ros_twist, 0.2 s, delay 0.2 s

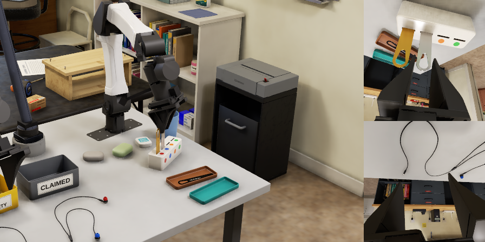R 326 -296 919, 52 2 -85, -20 98 -10, 75. L 331 258 916, 39 15 -91, -34 94 0, 29. Camera 1494 -913 1694, -62 67 -42, 72 69 4

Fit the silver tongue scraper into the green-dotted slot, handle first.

right_twist: {linear: {x: 0.000, y: 0.000, z: 0.000}, angular: {x: 0.00, y: 0.00, z: 0.00}}
right_gripper: {position: 0.075}
left_twist: {linear: {x: 0.000, y: 0.000, z: 0.000}, angular: {x: -0.02, y: 0.01, z: 0.01}}
left_gripper: {position: 0.019}
